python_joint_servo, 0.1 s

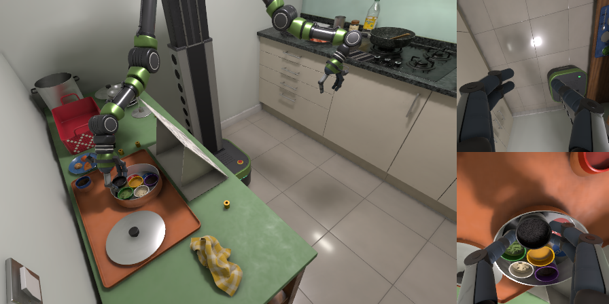R joints 54 28 51 13 -41 159, 457 -704 924, 0 0 -100, -77 64 0, 50, tips 0 -34 145, 12 33 147, -12 33 147. L joints 20 39 46 33 -109 57, 630 358 1006, 0 0 -100, -31 -95 0, 60, tips 0 39 145, 12 -38 147, -12 -38 147. Torso joints 819. Base. Camera 1251 -693 1627, -62 41 -67, 60 80 -6
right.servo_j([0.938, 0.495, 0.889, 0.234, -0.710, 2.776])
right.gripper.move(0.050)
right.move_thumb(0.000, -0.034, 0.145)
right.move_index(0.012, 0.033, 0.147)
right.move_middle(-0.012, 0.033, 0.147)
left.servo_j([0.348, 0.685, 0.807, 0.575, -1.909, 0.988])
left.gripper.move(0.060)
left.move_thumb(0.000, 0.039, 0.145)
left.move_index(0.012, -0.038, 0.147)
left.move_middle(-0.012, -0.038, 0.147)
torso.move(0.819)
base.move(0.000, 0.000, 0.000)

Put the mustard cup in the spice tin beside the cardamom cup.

right.servo_j([0.938, 0.510, 0.827, 0.247, -0.663, 2.757])
right.gripper.move(0.035)
right.move_thumb(0.000, -0.026, 0.144)
right.move_index(0.012, 0.027, 0.146)
right.move_middle(-0.012, 0.027, 0.146)
left.servo_j([0.348, 0.685, 0.808, 0.575, -1.909, 0.988])
